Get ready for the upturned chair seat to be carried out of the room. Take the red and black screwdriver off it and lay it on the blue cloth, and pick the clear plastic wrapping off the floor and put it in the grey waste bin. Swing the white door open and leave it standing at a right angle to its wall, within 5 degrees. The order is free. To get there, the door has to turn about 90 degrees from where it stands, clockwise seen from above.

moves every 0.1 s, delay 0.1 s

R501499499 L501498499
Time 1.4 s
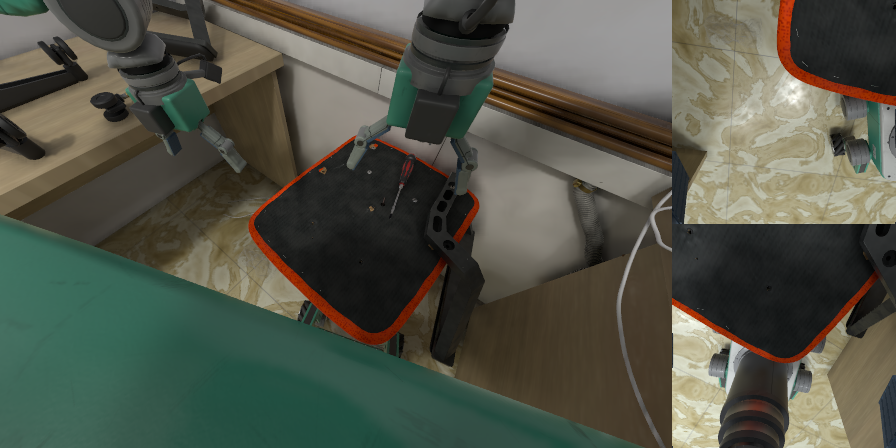C560 R519558298500600500594500467116e598486269 L439576326500600500594500467116e367488298 E518559

E503490
E508467
L500499499 E515440
E518425
E517433
hold
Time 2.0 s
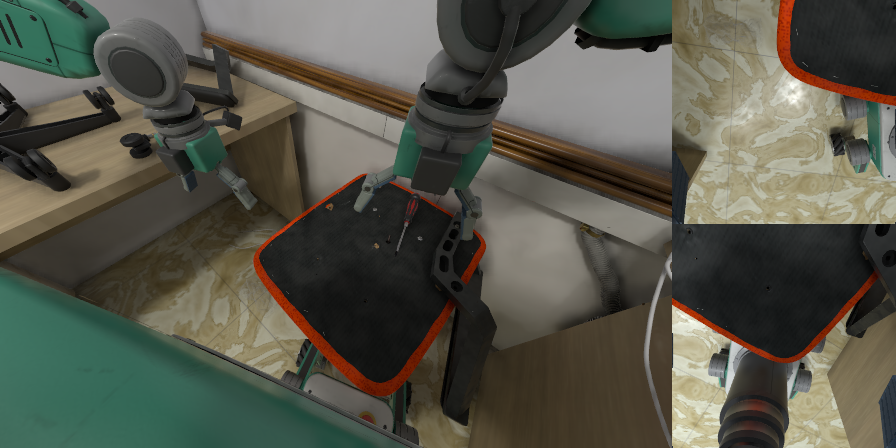C547 R523562294500600500592500462116e600491261 L445581327500600500592500462116e371493303 E521546

hold
hold
hold
hold
hold
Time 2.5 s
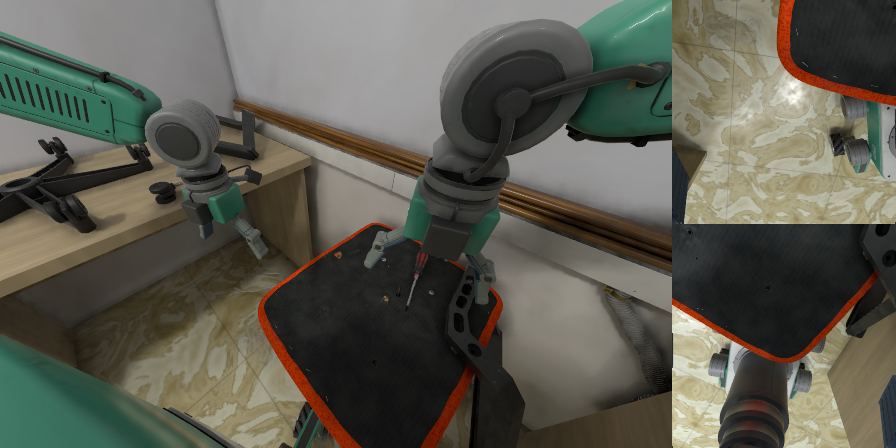C541 R525565292500600500591500459116e600493257 L448583327500600500591500459116e373495306 E523540

hold
R505504507500500500460 L501498498500496500483
R510510517500501500460 L502497496500492500500
R517518530500501500460 L503497495500487500500
R522523538501502500500 L504497495500483500500
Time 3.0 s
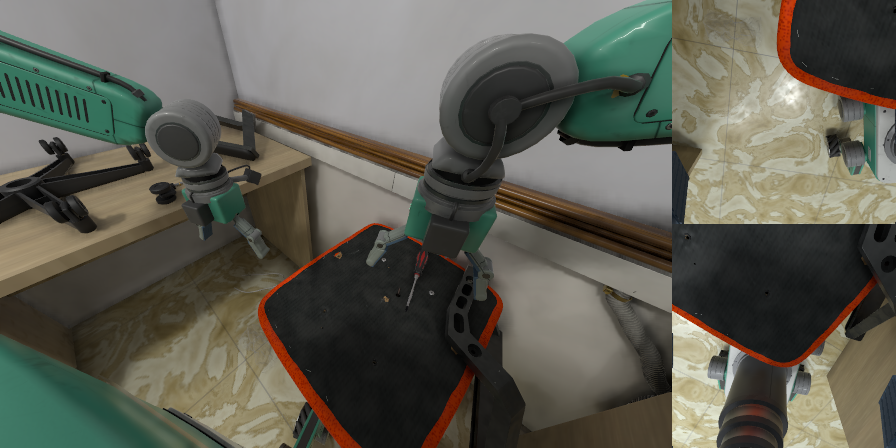C541 R528568297500600499591500458116e602497259 L448583327501600500594499466113e374494305 E523540

R524526541 L504496494500480500500e506492499
R524526542501502500460 L504496494500480500500e506493499
R524526542501502500480 L504496494501481500500e506493499
R524526542501502500500 L503497494500481501500e507492498
R524526542 L504496494500481500500e507492498
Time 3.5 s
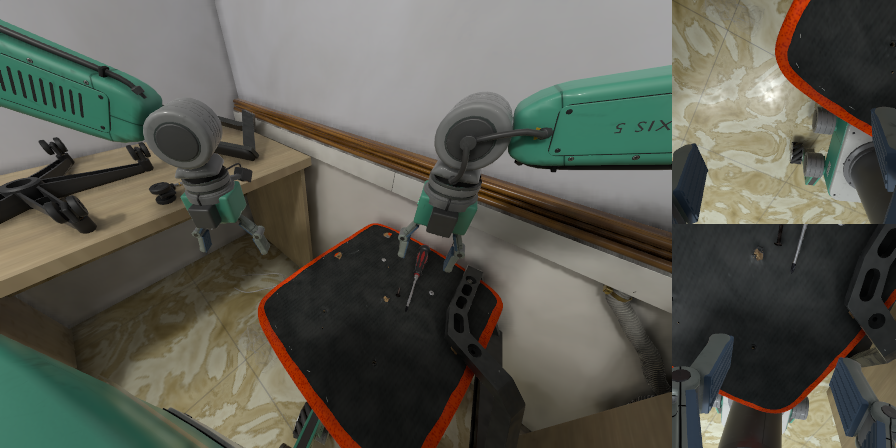C541 R540582318500600499589500455064e603510265 L450582324500600501600500499099e377489304 E523540

R524527542501502500500 L504496493500480500500e507491498
R523526542 L504496494500481500500e508491498
R523528541501502500500 L503497494500481500500e508491498
R522531539 L504497494500481500500e508491498
R521535537 L504496494500480500500e509491498
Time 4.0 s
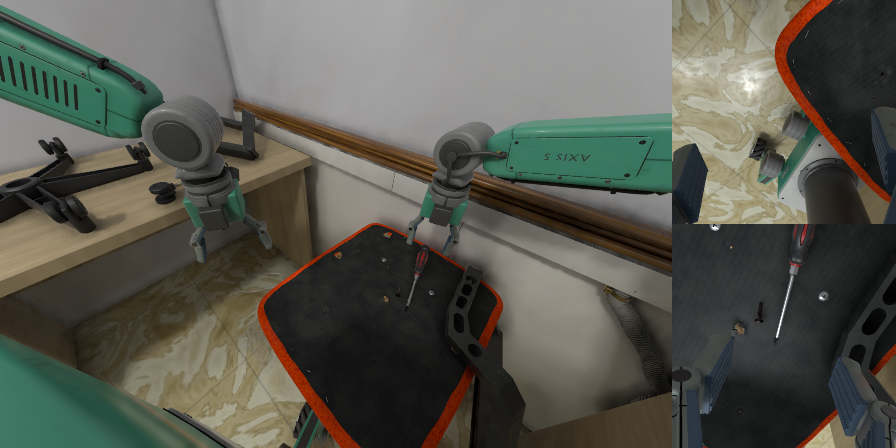C541 R551595338499600499588500453064e600521271 L451581322500600500595500530099e380485302 E523540

R518539533 L504497494500481500500e509491497
R516541530 L504497494500481500500e509491497
R513535523 L503497494500484500500e507493498
R509525516 L502497495500489500500e505495499
R505512508 L501497497500494500500e503498500
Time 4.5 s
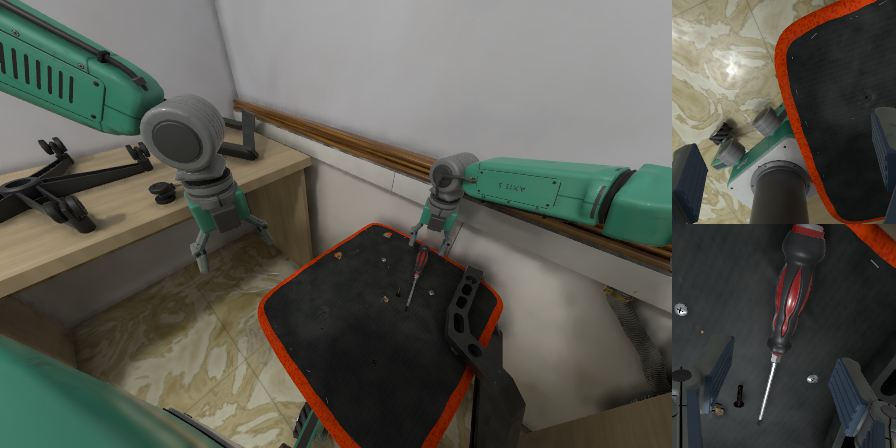C541 R560614354499600499588500453064e591538277 L453580319500600500580500559099e384480300 E523540

R501503503
hold
hold
hold
hold
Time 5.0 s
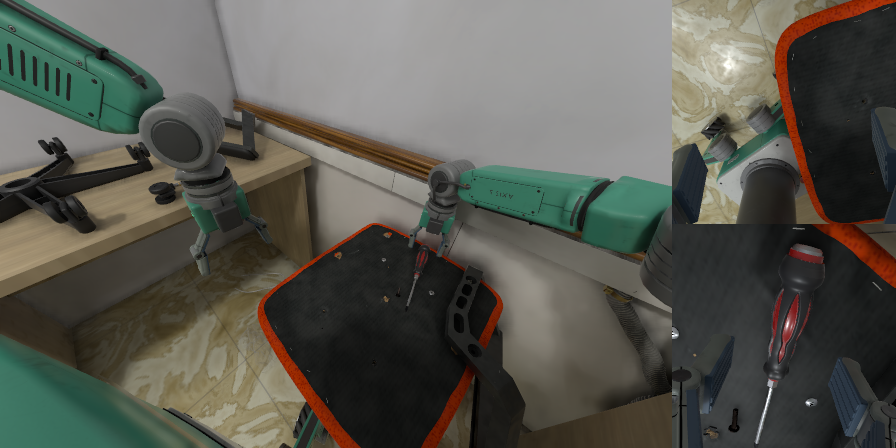C541 R562618356500600500588500453064e589541278 L453580319500600500577500564099e385479299 E523540

R501498498 L501498498
R501497498
hold
R500497498 L500498498
R500498498
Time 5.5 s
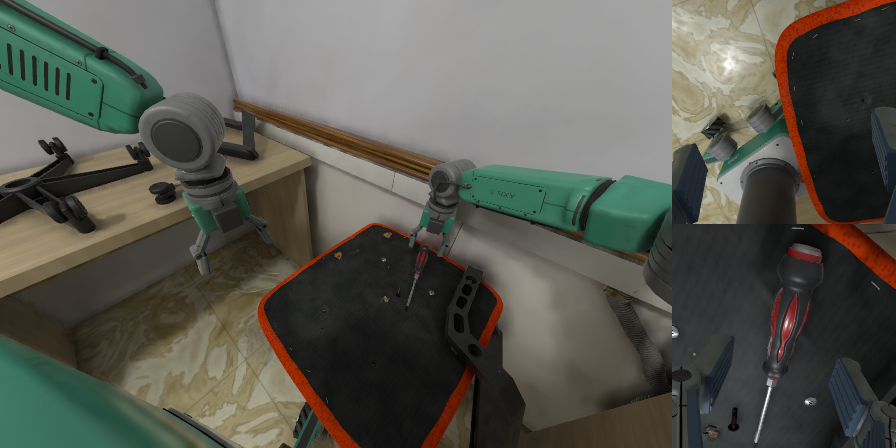C541 R562617356500600500588500453064e589541278 L453580318500600500577500564099e385479299 E523540

hold
R500502499
R501510499
R501517498
R501522498500501499500
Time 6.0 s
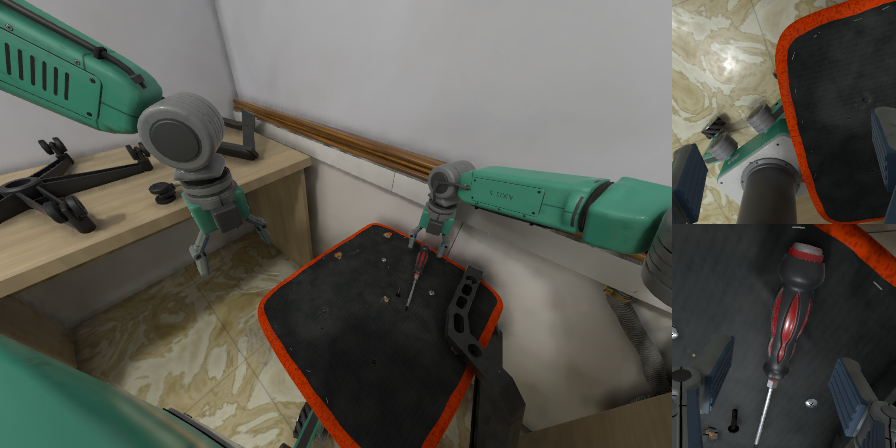C541 R562620356500600500588500453064e589543278 L453579318500600500577500564099e385479299 E523540

R500524499 L501498499
R500522499
R500516499501500500500
R501510498
R501506498
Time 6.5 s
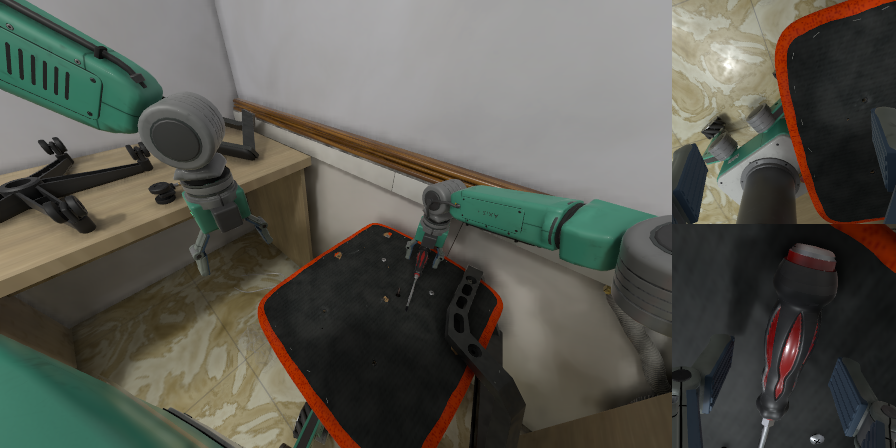C541 R562630356500600500588500452064e586549279 L453579318500600500577500564099e385479299 E523540

hold
R500499499
hold
R500498499500500500460
R500498499500500500460
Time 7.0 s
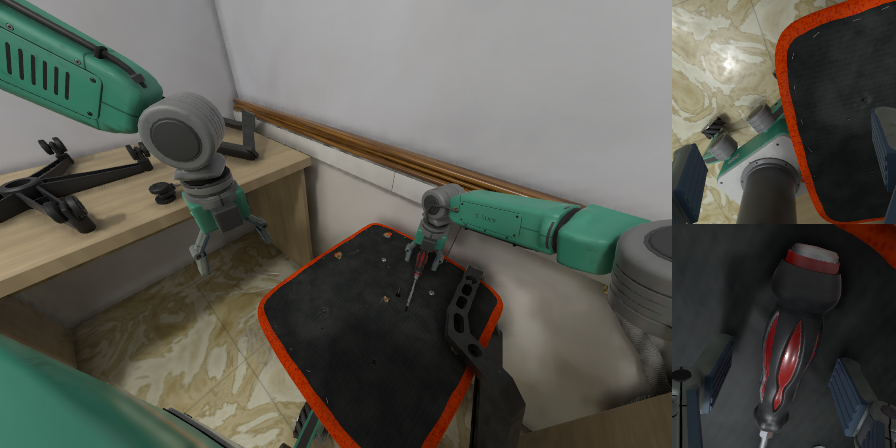C541 R562632356500600500588500452064e586550279 L453579318500600500577500564099e385479299 E523540

R500498498500500500460
R500498498500500500460
R501498499500500500461
hold
hold
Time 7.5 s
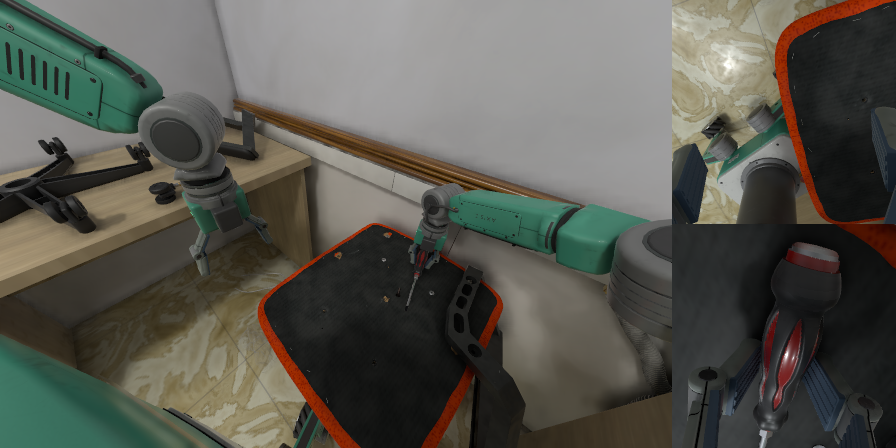C541 R562632356501600500588499452030e586551279 L453579318500600500577500564099e385479299 E523540

hold
hold
hold
R500488498 L500498499501497500500
R500476498 L500498499501492500500
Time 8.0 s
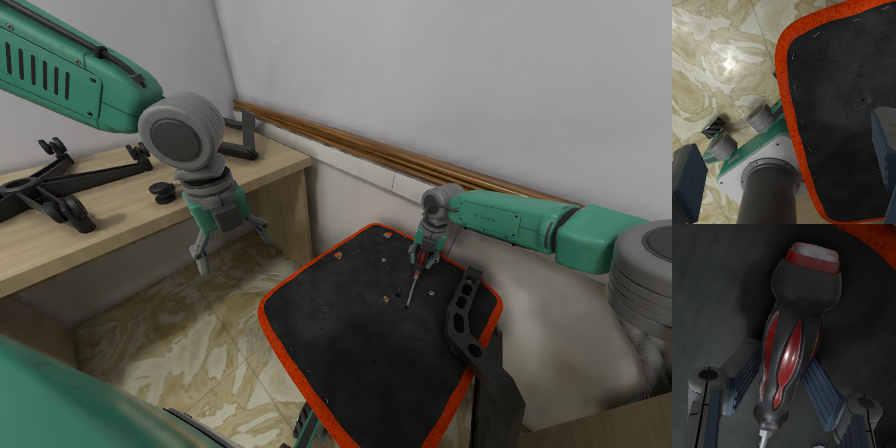C541 R562632356501600500588499452030e586551279 L453579318500600500577500564099e385479299 E523540

R501460499 L500498498500487500500
R501450498 L501498498500483500500e506495499
R501445495500500501500 L501498499500481500500
R501446490 L500499499500481500500
R502451480 L500499499500481500500
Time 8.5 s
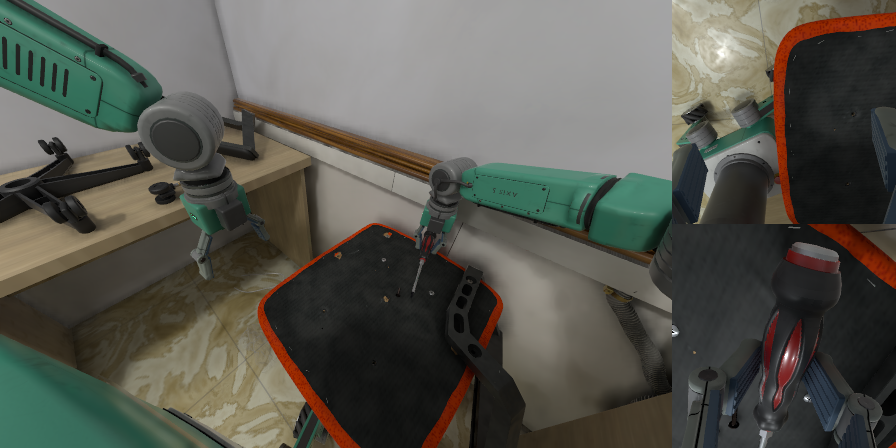C541 R562613355500600500588500452030e591538277 L453579318500600500560500580099e387476297 E523540

R504456470500499500500 L501498499501481500500e508494498
R505464460500498500500 L501498499501481500500
R506472455e532471476 L500498498500482500500
R506477451e531474474 L500498499500481500500
R506478450499499500500e529477473 L500498499500481500500
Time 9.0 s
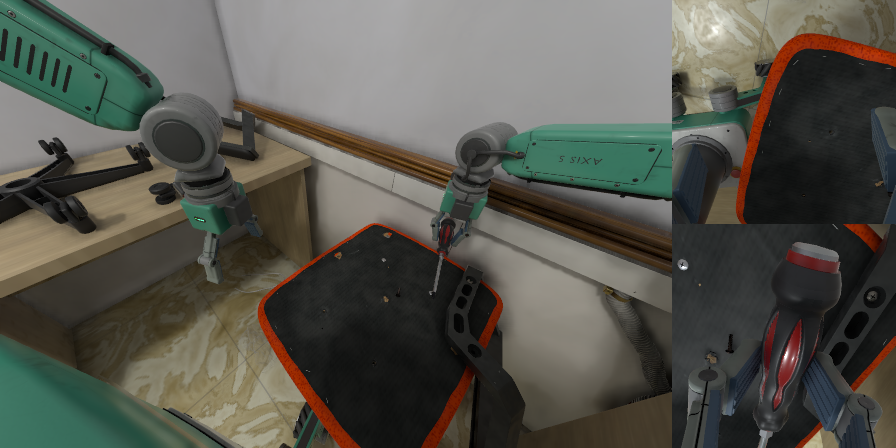C541 R563593338500600501589501454030e609518264 L453580318500600500527500596099e392471294 E523540

R506479450499498500500e527480472 L500498499500481500500
R506479450 L501499499501482500500
R506479449499499501500 L501499499501481500500
R506479449499499501500 L500498498500481500500e518488494
R506480450499498500500 L500498499500481500500e523486491
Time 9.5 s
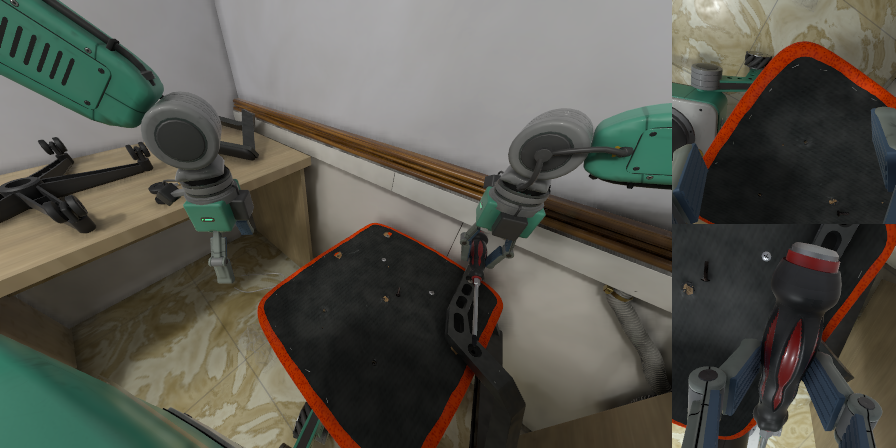C541 R565583315500600501589501455030e620510252 L453579319500600501497499600099e396468291 E523540

R506479451 L500498499500481500500e527485489
R506479450499499500500 L501498499500482500500e528487488
R506479451499499500500 L501498499500482500500
R505484459 L500499499501482500500e524491492
R503488471499499500500 L500499499501486500500
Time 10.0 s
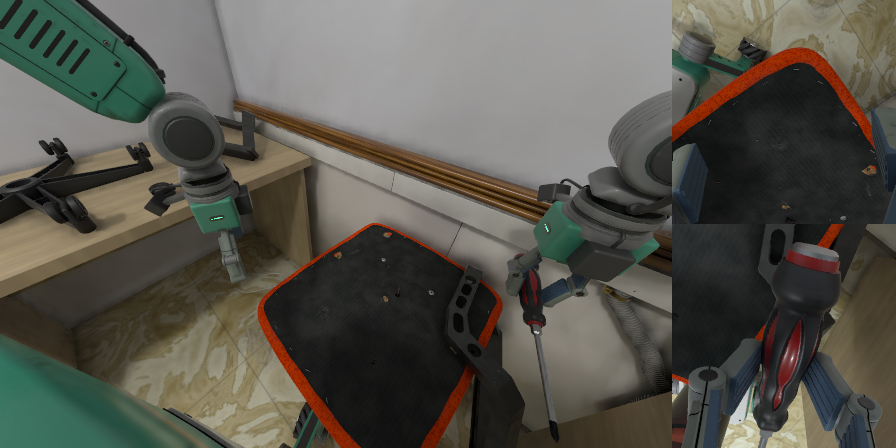C541 R568573290500600501591501458030e630503234 L453579319500600500465500594099e408461285 E523540

R501493484 L500499500500491500500e515496496
L500499500500495500500
L499499500500497500500
hold
hold
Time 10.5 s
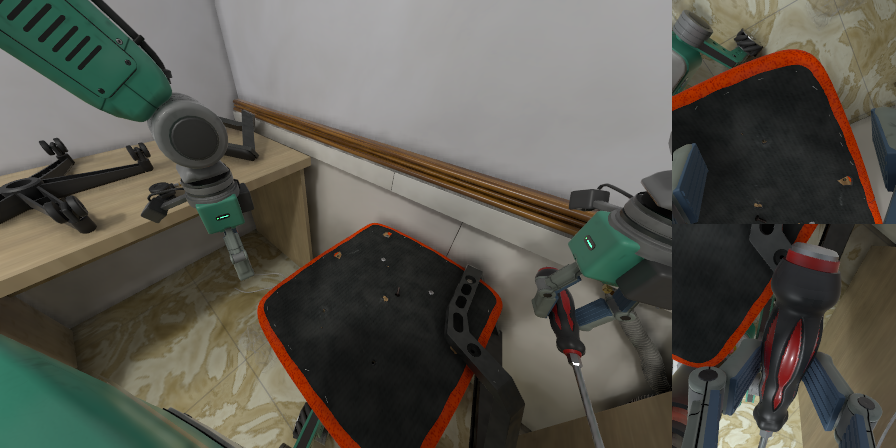C541 R568570283500600500591500458030e632502228 L453579319500600500450500587099e414459283 E523540

hold
hold
hold
L499499499
R499498500
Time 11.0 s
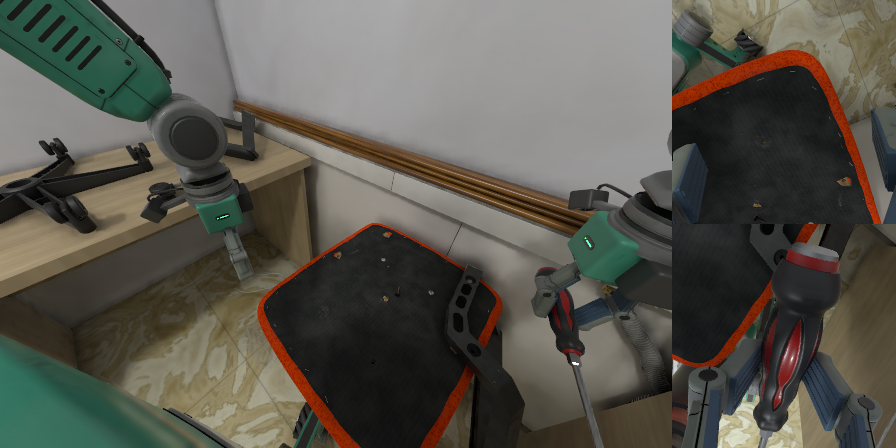C541 R568570283500600500591500458030e632502229 L453579319500600500450500586099e414459283 E523540

hold
hold
hold
hold
B499506495
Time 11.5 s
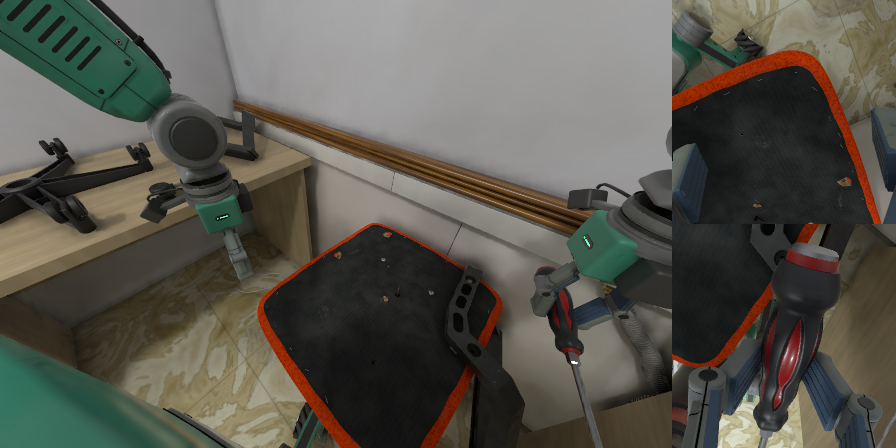C541 R568570283500600500591500458030e632502229 L453579319500600500450500586099e414459283 E523540

B499518487
B498532477
B498545468
R493497502 B497554460
B497562454
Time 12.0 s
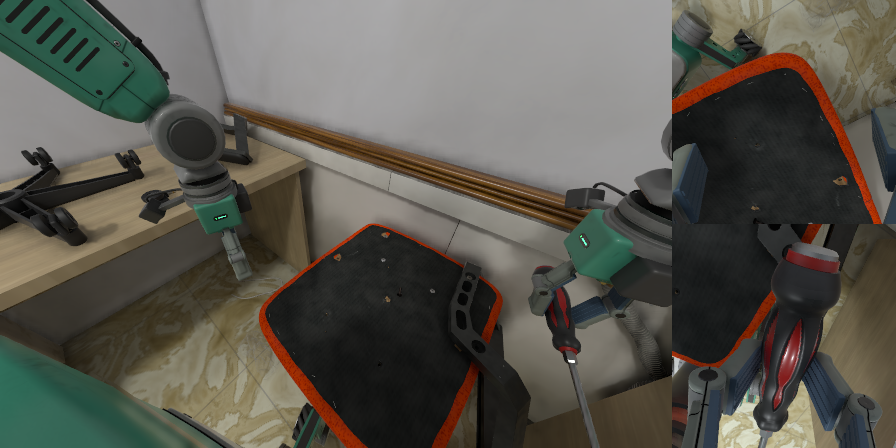C541 R567570284499600500591501458030e628501231 L451579320499600501450499586099e410459284 E523540

B497566451
B497568449
B497567449
B497563452
B498557457
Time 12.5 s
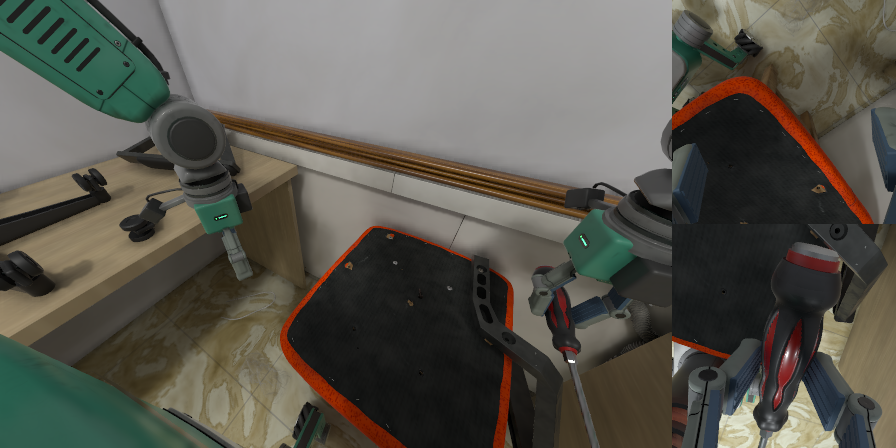C541 R568570283500600500591500458030e631501229 L452580319500600500450500586099e413459283 E523540

B498548464
B498537472
B498526480
B499513490
hold
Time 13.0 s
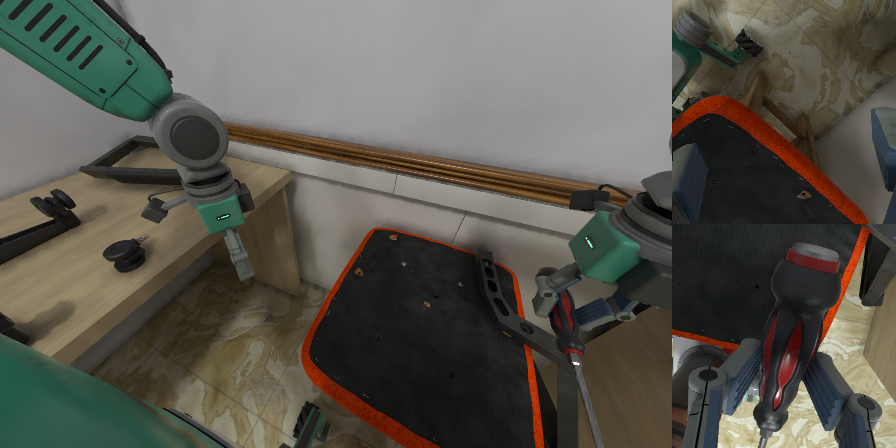C541 R569570282500600500591500458030e634502227 L454580318500600500450500586099e416458282 E523540

hold
hold
hold
hold
hold
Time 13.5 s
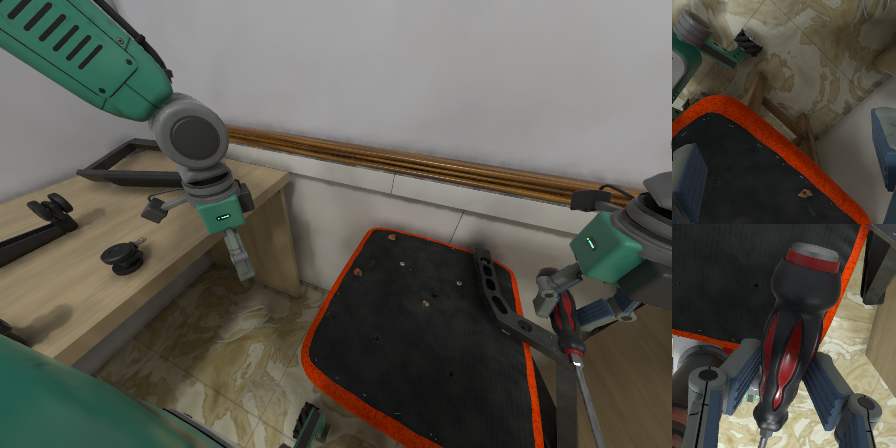C541 R569570283499600500591501458030e632502228 L453579319500600500450499586099e414459282 E523540

hold
hold
hold
hold
R500501499e500504501 L500502499e501504502
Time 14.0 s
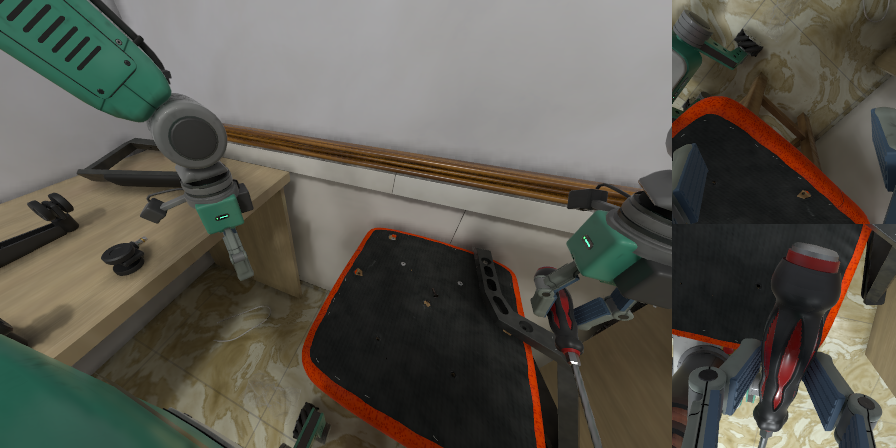C541 R568570283500600500591500458030e632502229 L453579319500600500450500586099e414459283 E523540

R500508499e500510501 L500508499e501510502
R500516499e500518501 L500516499e501518502
R500522499e500523502 L499522499e502522503
R499525499e500524502 L499526499e504524505
R499524499e500524502 L500525499e504523505
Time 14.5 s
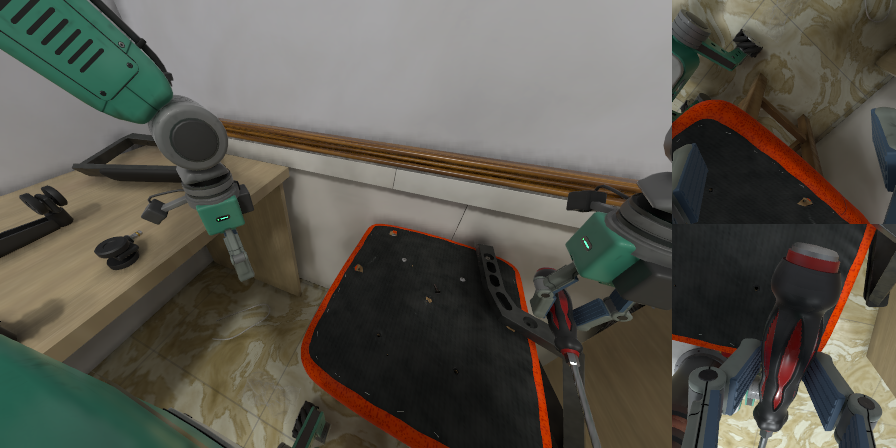C541 R568571283500600500591500458030e632503229 L453580319500600500450500586099e415460284 E523540

R500522499e500523501 L500522499e502523503
R500520499e500522501 L500520500e501522501
R500520499e500522501 L500520499e500523501
R500520499e500522501 L500520499e500523501
R500520499e500522501 L500520499e499523501
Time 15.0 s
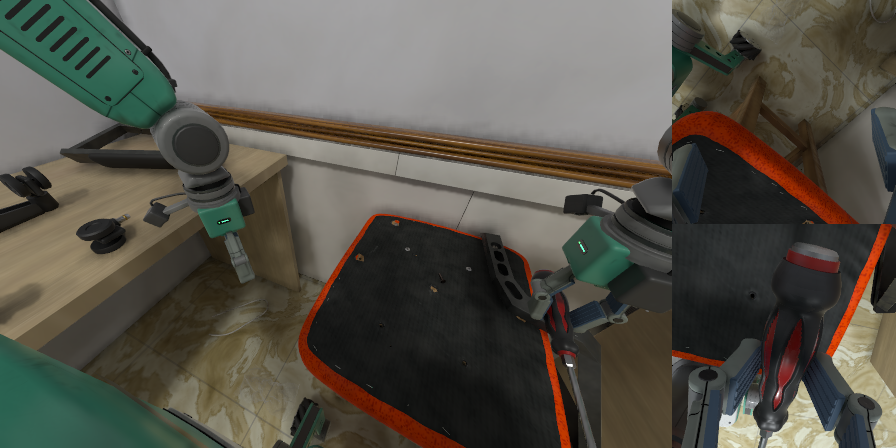C541 R568572283500600500591500458030e632502229 L453581319500600500450500586099e416459284 E523540

R500518499e500522500 L499518500e499522500
R500513499e499520499 L500514500e495521497
R500506500e499512500 L500507499e496514497
hold
hold
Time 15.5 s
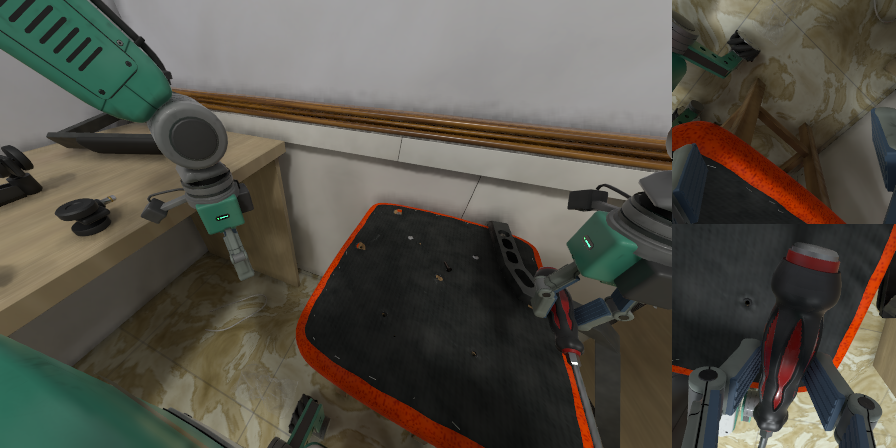C541 R568570283500600500591500458030e632501229 L453579319500600500450500586099e414458282 E523540

R499499499
hold
hold
hold
L500500501
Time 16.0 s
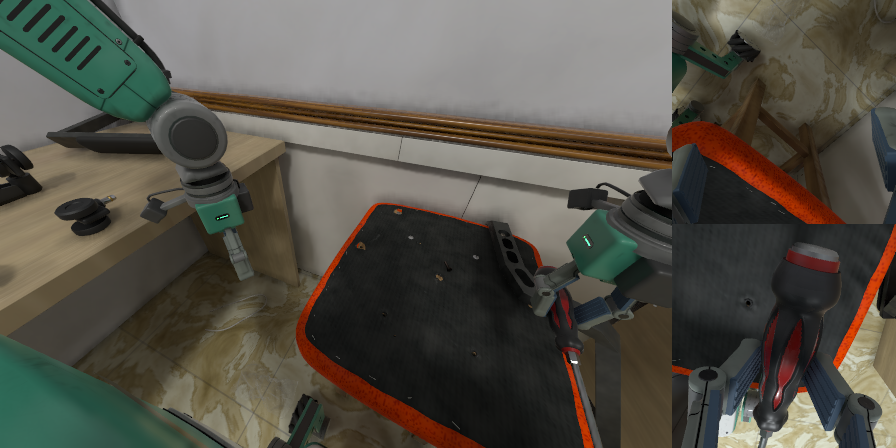C541 R568570283500600500591500458030e632502229 L453579319500600500450500586099e414459283 E523540

L501503503499499500500
L503506505498499500500
L504509506498499500500e511505517
L505511508498499500500e514506518
L505513509497498500500e517508522
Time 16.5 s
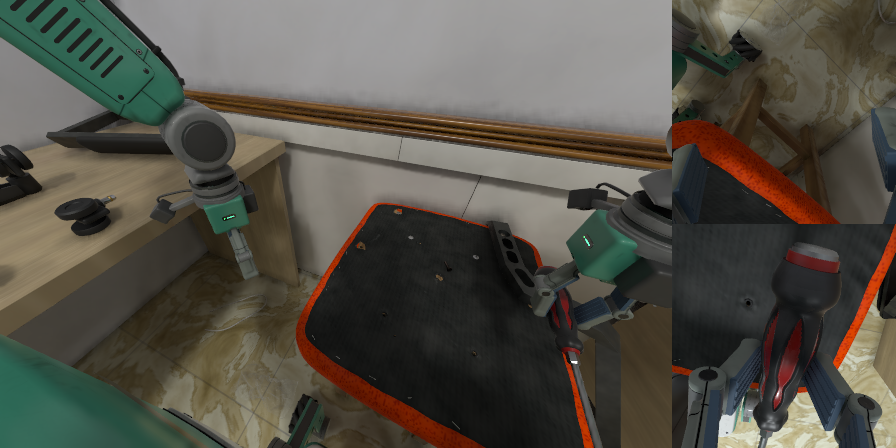C541 R568570283500600500591500458030e632502229 L454582321500600498449502586099e416460287 E523540

L507517511496497500500e518511526
L507521512496497500500e520514530
L508525512496497500500e521517532
L508528513497497500500e523520533
L509533513496497500500e524525535
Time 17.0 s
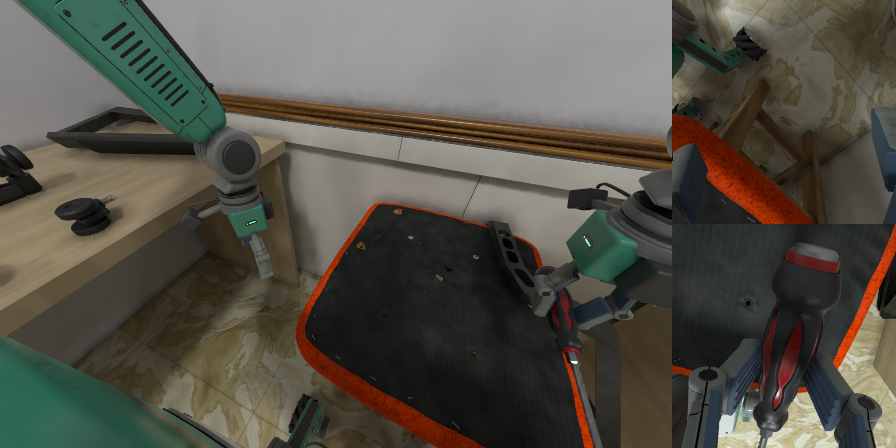C541 R568570283500600500591500458030e632502229 L458594327499600490444508583099e428468303 E523540

L508537513496497501500e525529536
L508541512496497501500e526534536
L508545510496497501500e527537536
L507549508496497501500e527542535
L507553505496497501500e527547533
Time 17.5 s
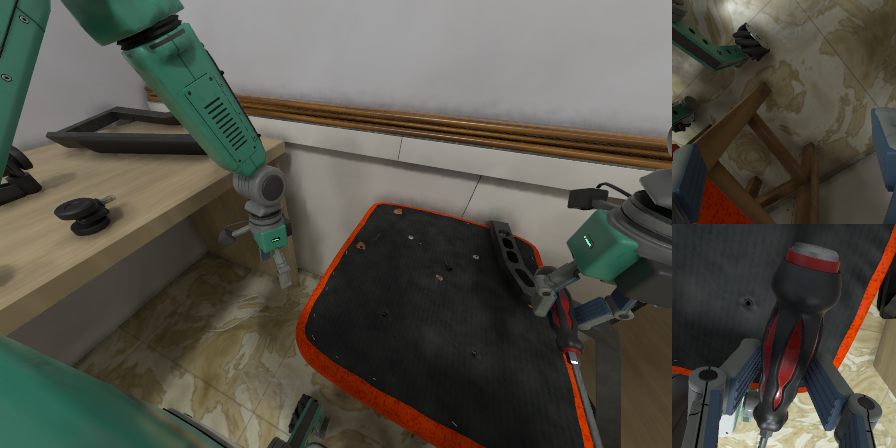C541 R568570283500600500591500458030e632501229 L463615333498598482440513579099e442486321 E523540

L506556502497498501500e525551530
L505558499497498501500e524554527
L503560495497498501500e522557523
L501563492497498501500e519560520
L499564489e517562516
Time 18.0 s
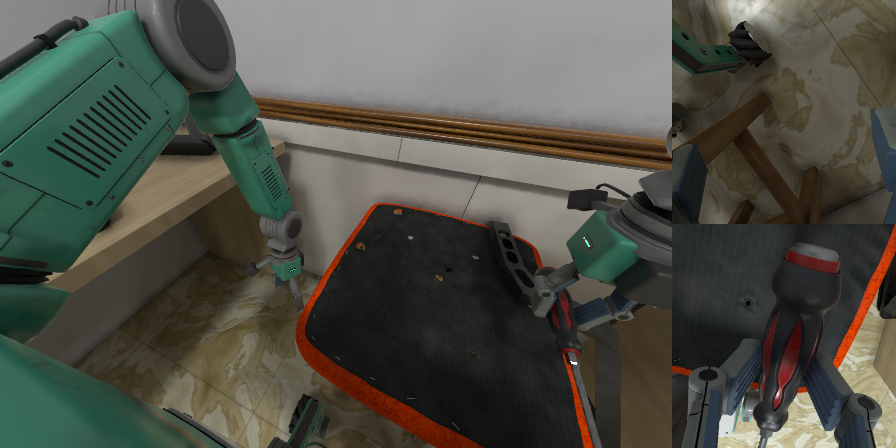C541 R568570283500600500591500458030e631501228 L465646333496597475436517575099e454514334 E523540

L495564488
L490565487502500501500
L486565488504501501500
L482563488506502500500
L477560489507503499500
